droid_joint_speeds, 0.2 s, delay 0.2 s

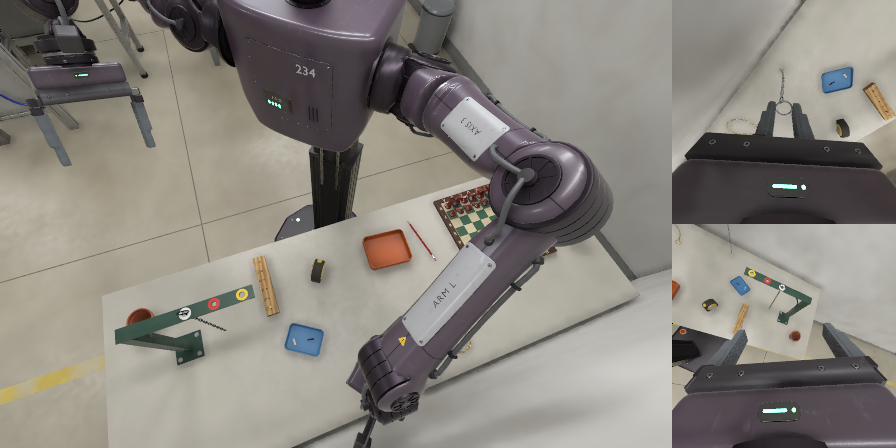R joints 20 103 26 142 -68 28 -89, 384 -206 611, 51 36 -78, 84 -41 36, 110. L joints -60 143 23 87 -43 26 -52, 532 354 295, 0 0 -100, -15 -99 0, 23. Torso joints 895. Base. Camera 544 251 1025, -41 -14 -90, -40 92 3

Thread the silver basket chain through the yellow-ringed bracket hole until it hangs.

[-0.01, 0.01, 0.00, 0.00, 0.01, 0.00, 0.01, 0.00, 0.00, 0.00, 0.00, 0.00, 0.00, 0.00, 0.00, 1.00, 0.000, 0.000, 0.000, 0.00]
